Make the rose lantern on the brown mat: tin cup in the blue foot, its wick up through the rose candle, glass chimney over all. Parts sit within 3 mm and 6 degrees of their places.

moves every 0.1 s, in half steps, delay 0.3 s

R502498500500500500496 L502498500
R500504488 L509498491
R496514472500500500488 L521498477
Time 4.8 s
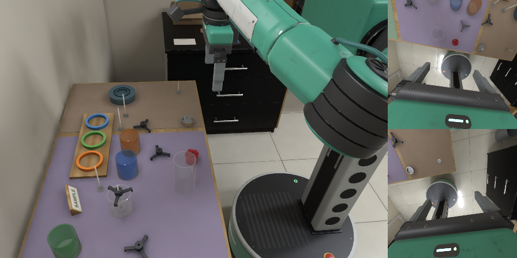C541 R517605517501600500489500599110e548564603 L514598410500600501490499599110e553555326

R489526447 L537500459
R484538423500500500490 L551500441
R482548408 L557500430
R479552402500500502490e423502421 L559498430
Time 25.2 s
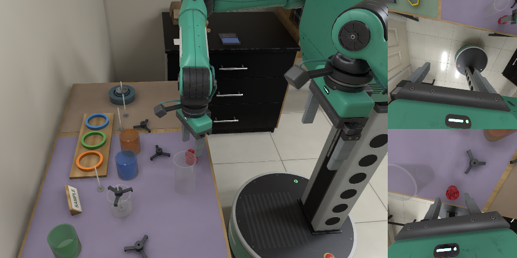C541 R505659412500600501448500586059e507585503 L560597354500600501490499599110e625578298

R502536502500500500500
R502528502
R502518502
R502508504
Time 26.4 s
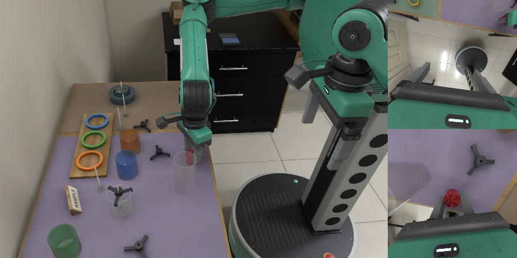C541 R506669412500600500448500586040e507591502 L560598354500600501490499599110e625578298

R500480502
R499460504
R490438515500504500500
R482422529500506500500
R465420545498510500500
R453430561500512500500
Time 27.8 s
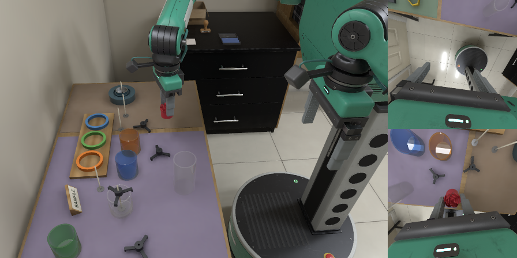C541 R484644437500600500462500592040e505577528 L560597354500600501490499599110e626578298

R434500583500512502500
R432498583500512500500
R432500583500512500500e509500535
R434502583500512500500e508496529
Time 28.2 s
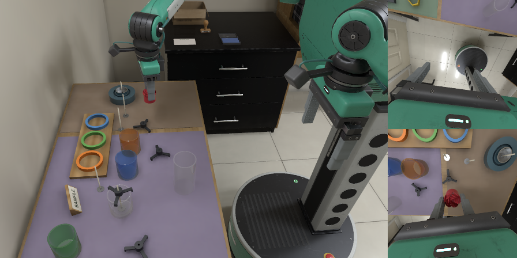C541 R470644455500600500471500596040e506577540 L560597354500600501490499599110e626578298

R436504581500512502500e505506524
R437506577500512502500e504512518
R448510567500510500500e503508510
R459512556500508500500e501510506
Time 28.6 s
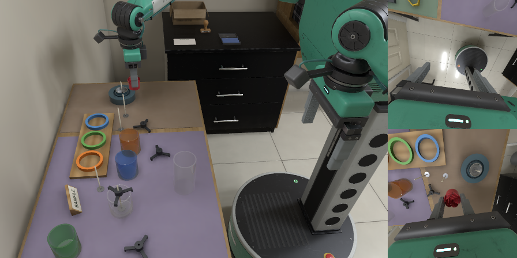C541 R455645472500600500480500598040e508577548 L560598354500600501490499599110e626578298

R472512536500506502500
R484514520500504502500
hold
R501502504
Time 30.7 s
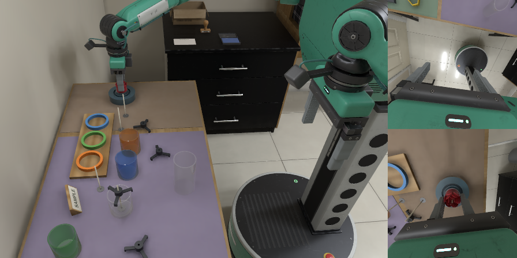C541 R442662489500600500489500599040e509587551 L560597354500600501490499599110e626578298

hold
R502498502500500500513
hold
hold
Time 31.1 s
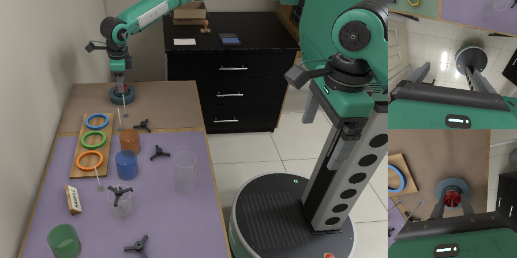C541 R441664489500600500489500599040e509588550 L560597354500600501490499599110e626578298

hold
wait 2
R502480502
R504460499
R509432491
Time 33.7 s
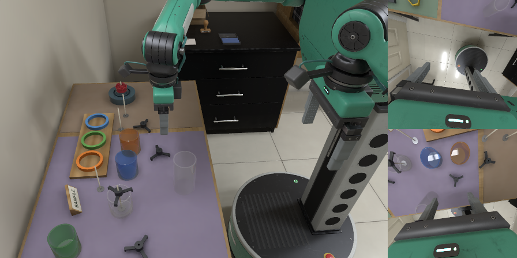C541 R487639411500600501490499599077e506575504 L560598354500600501490499599110e625578298

R540506438
R527508460
R517508478
R509506493
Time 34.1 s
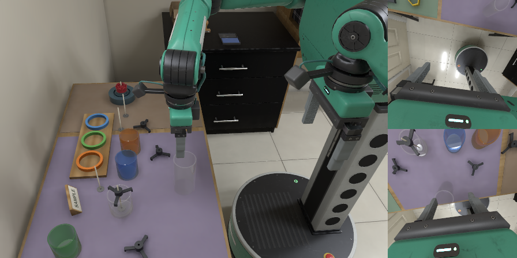C541 R497640393500600501490499599079e511576486 L560598354500600501490499599110e625578298

R504502499
hold
hold
R502510502500498500497
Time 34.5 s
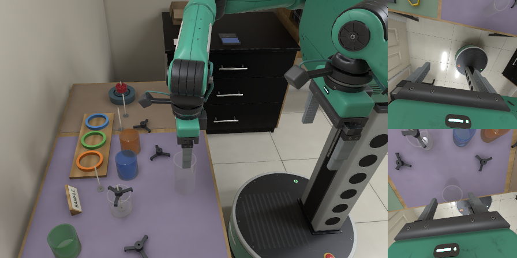C541 R500641388500600500490500599079e514577480 L560597354500600501490499599110e625578298

R502524502
R502538502
R502542502500502500494
R502540504
R502534504498500500500
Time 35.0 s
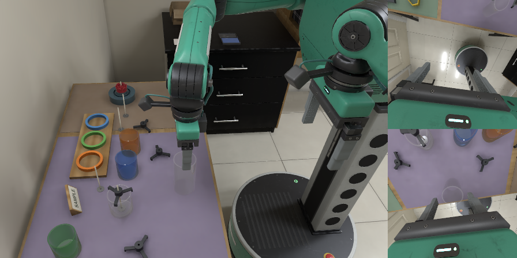C541 R500644388500600501489499599076e514579479 L560597354500600501490499599110e625578298

R500524502
R502514502
R502506502
hold
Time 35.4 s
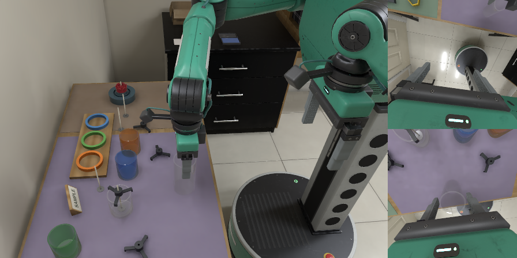C541 R500652388500600501490499599070e514584479 L560598354500600501490499599110e625578298

hold
R502496504500500500486
hold
hold
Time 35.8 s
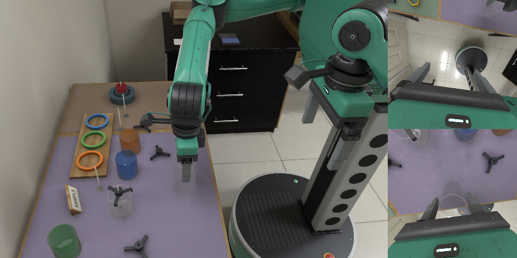C541 R500655388500600500489500599070e514585479 L560598354500600501490499599110e625578298

hold
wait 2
R501478504500500500496
R499454506
R494426515
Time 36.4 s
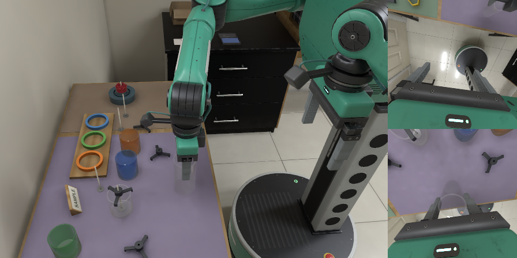C541 R500655388500600500489500599059e514585479 L560598354500600501490499599110e625578298

R489408528
R478404547
R466412565
R454430581
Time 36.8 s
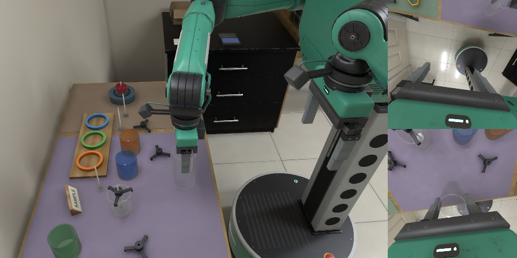C541 R499647389500600500489500599059e513580481 L560598354500600501490499599110e625578298

R449448589
R446466596
R444478600
R443488602e488488582
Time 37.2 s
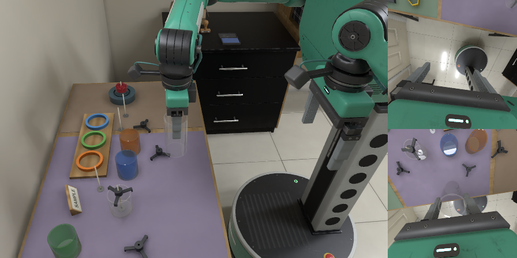C541 R494630399500600500489500599059e509570493 L560598354500600501490499599110e625578298

R443494602e492492580
R444496600
R443498602
R442498600
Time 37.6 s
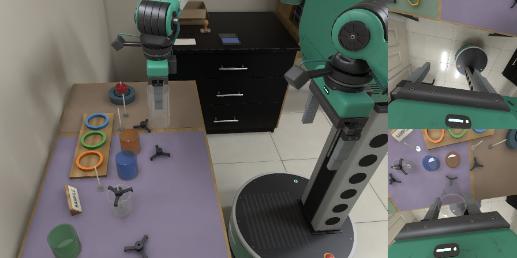C541 R480624422500600500489500599059e506567512 L560597354500600501490499599110e625578298

R443498602
R445498602
R443498602
R443500602
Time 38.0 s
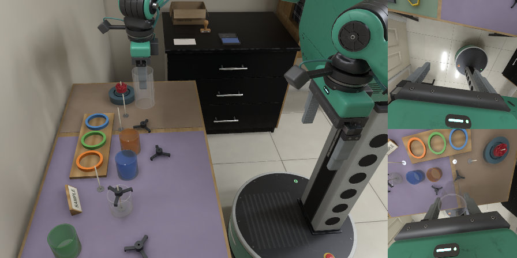C541 R468624443500600500489500599059e506568529 L560598354500600501490499599110e626578298

R442504600
R444512600
R446520596
R456528580
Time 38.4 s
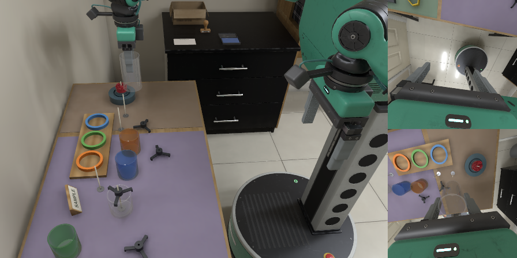C541 R455624465501600500489500599059e507569543 L560597354500600501490499599110e626578298

R468534563
R483534537
R492526517
R499514506
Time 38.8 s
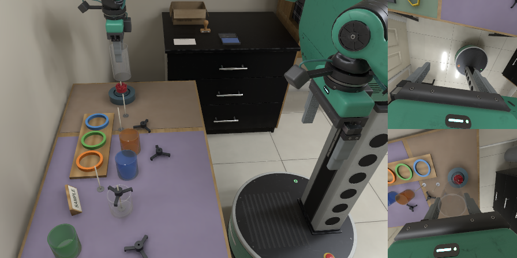C541 R445628482501600500489500599059e509572551 L560597355500600501490499599110e626578298

R502502502
hold
hold
hold
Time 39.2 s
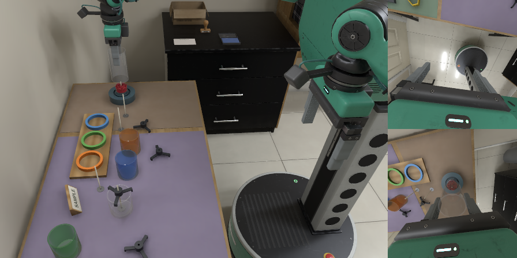C541 R441635489500600500489500599059e509575553 L560598354500600501490499599110e626578298

hold
R502512500
R500528500
R500542502
R502548502
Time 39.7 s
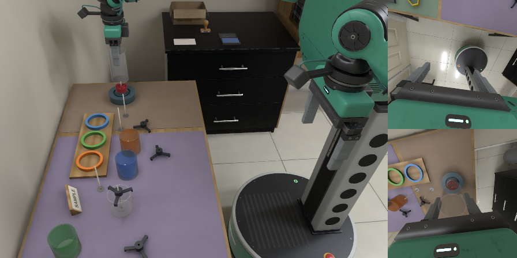C541 R441635489500600500489500599059e509575553 L560598354500600501490499599110e626578298

R502542502e497514492
R502532504e497508492
R502518504500500502500e497510494
R502514504
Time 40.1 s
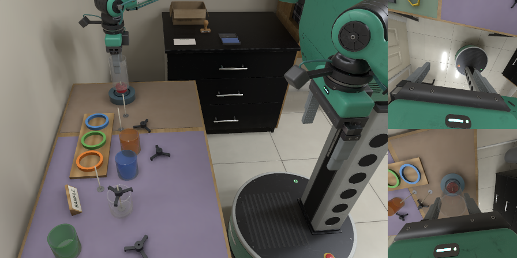C541 R441643489500600500489500599059e509580552 L560598354500600501490499599110e626578298

R502510502
R502508502
R502504502
hold
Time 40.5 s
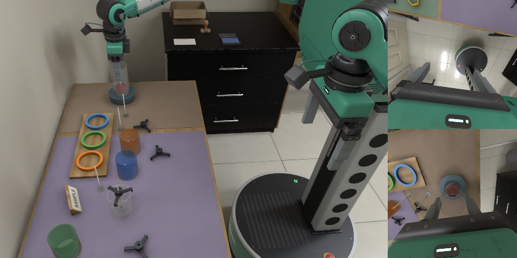C541 R441649489500600500489500599059e509581552 L560598354500600501490499599110e626578298

hold
R502500502500500500513
hold
hold
hold
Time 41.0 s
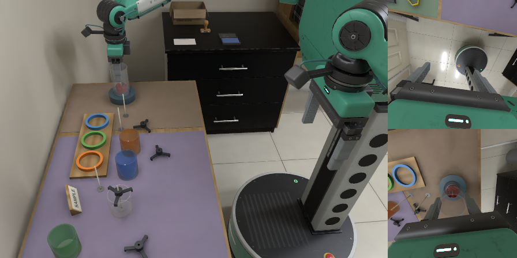C541 R441650489500600500489500599059e509582552 L560597354500600501490499599110e626578298

R502488504
R502470504
R502444502
R504420501
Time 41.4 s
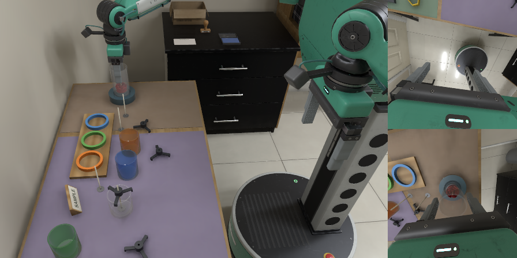C541 R441651489500600500489500599072e509582552 L560598354500600501490499599110e626578298

R514406500
R530404498
R548422496
R560450494
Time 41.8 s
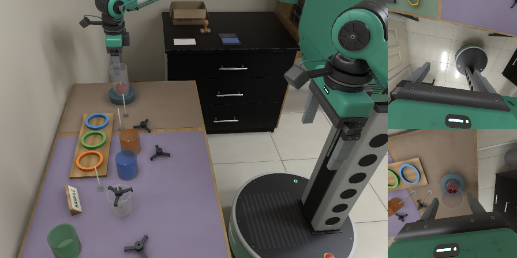C541 R441640489500600500489500599072e509577553 L560598354500600501490499599110e626578298

R558474495
R544490496
R526498499
hold
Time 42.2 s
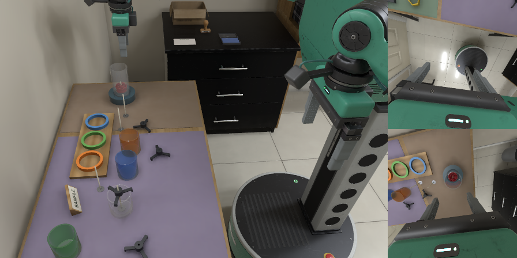C541 R450624487499600500489500599072e512569558 L560597354500600501490499599110e626578298

hold
hold
hold
hold
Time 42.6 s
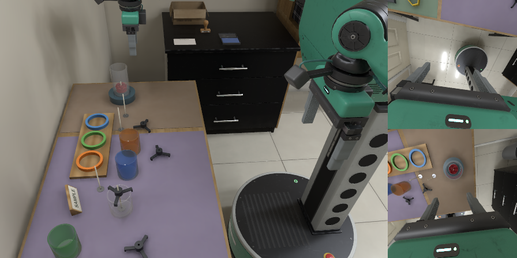C541 R456623486500600500489500599072e513569561 L560597354500600501490499599110e626578298

hold
hold
hold
hold
R504498501
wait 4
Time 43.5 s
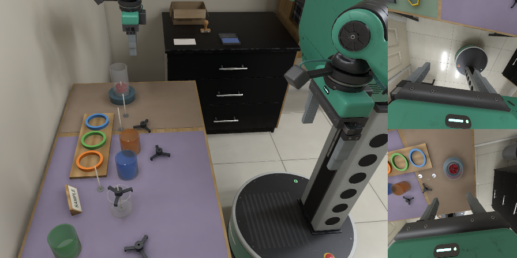C541 R456623486500600500489500599072e513569560 L560597354500600501490499599110e626578298

hold
hold
hold
hold
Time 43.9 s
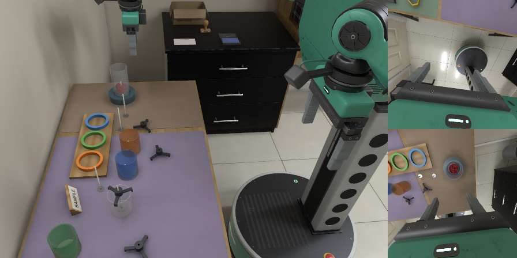C541 R456623486500600500489500599072e513569561 L560597354500600501490499599110e626578298

done
